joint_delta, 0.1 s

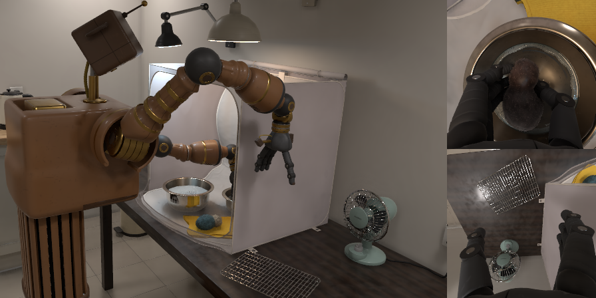R joints -19 141 99 -41 65 96, 508 -450 362, 0 0 -100, 0 100 0, 126, tips 0 -75 145, 23 74 147, 0 74 147, -23 74 147. L joints 59 -14 27 21 -78 -17, 730 -38 63, 6 -48 -88, -90 36 -26, 24, tips 0 22 144, 23 -20 146, 0 -20 146, -23 -21 146. Torso joints 714. Camera -424 -1406 816, 57 77 -28, 81 -58 6

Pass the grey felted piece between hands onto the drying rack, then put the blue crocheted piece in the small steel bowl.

R501500501499500501500 L483498580492440522487t500497500i500502500m500502500r500502500
